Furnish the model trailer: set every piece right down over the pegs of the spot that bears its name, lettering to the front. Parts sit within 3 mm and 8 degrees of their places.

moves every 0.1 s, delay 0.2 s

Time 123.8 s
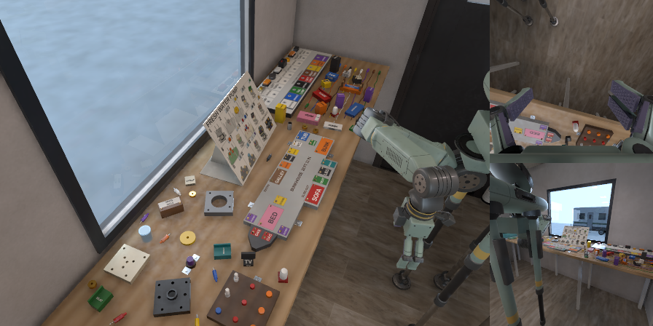C542 R603697386500600500485500401120e598663472

hold
B502498497
B509494488
B518487475
B526480463
B534474453
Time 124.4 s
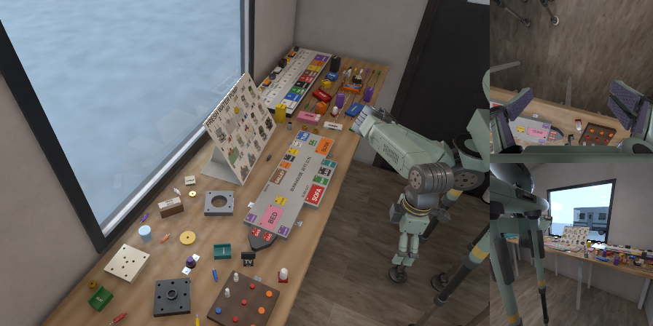C542 R599697391500600500483500401120e597663475

B540469444
B544465437
B548462430
B550460427
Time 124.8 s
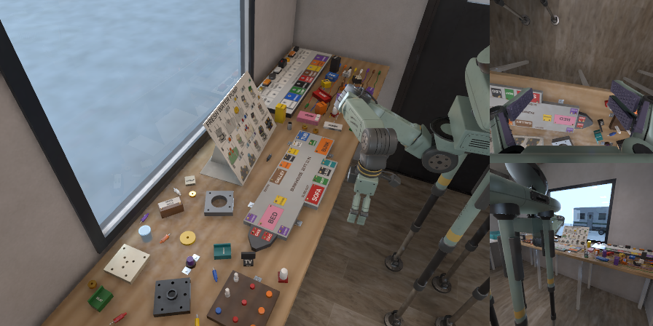C542 R578697426500600500468500405120e590663506

B551458425
B550459427
B549461429
B545465435
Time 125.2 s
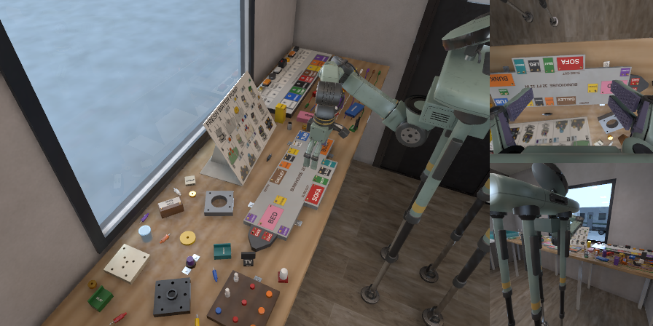C542 R558697483500600500448500414120e587663557

B541468442
B535472450
B528478459
B519486472
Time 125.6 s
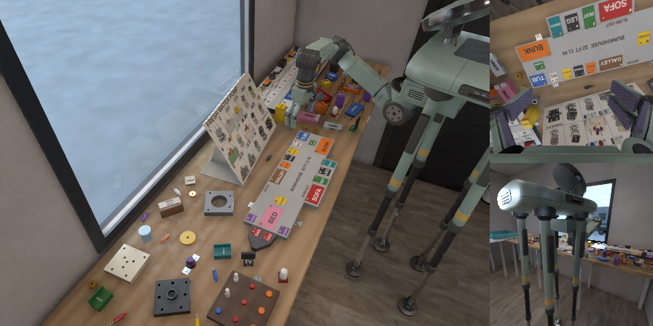C542 R551697535500600500433500426120e594663604

B511492484
hold
hold
hold
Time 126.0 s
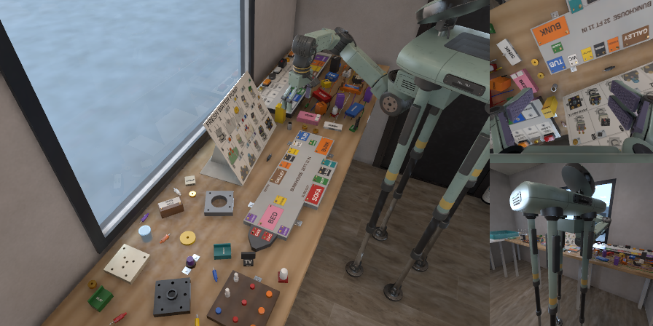C542 R552697555500600499428500431120e601663625

hold
hold
hold
hold
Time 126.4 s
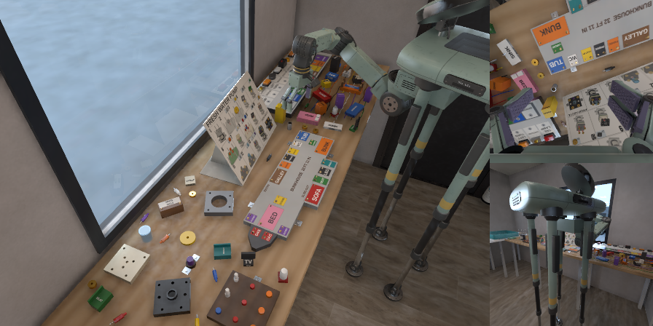C542 R552697554500600500428500431120e601663625

R507502512500504500460
R516504525500508500500
R524506539500514500500
R529508547500519500507
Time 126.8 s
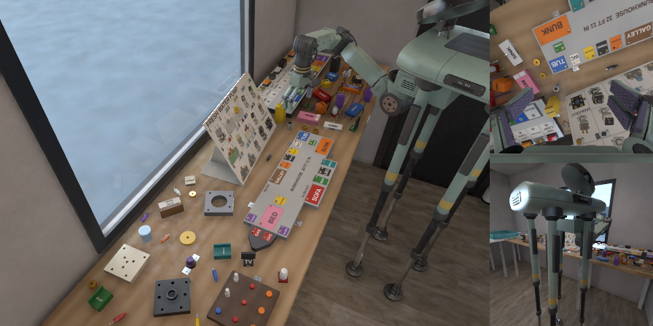C542 R554698558500600500425500434116e603663627

R533509553500524499500
R535509555500527499500
R536509557500530499500
R536509557500532499500
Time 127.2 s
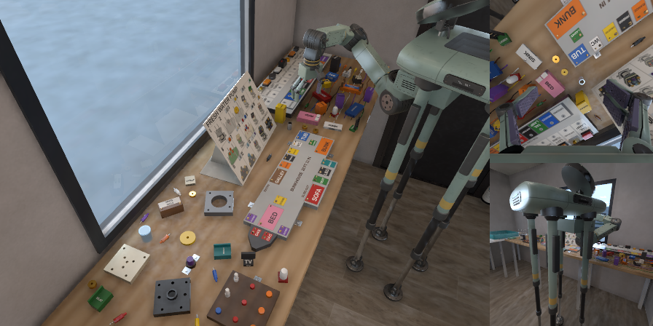C542 R566701579500600500409499459112e621666641

R535509556500534499500
R535509556500536499500
R534509555501537499500
R534509555501538499500
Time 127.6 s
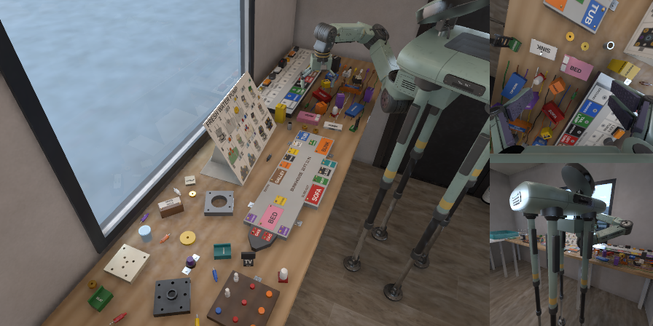C542 R581705603499600499400499508120e650670651

R535509557501539499500e563497489
R535509557500539500500e561487480
R535509556500539500500e553488478
R534509555501538500500
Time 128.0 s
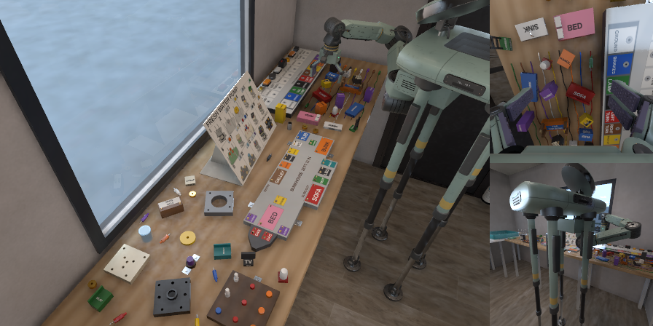C542 R596709628500600500420500561120e677672650

R534509556501538499500
R535509557501538499500
R534509555501535500500
R534509555501534500500
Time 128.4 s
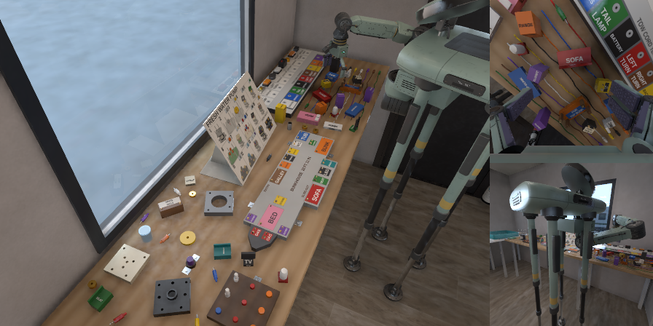C542 R611713652500600499467501594120e697670642

R534509556501533500500
R533509556501531500500
R534511556501528500500
R534513556501526499500
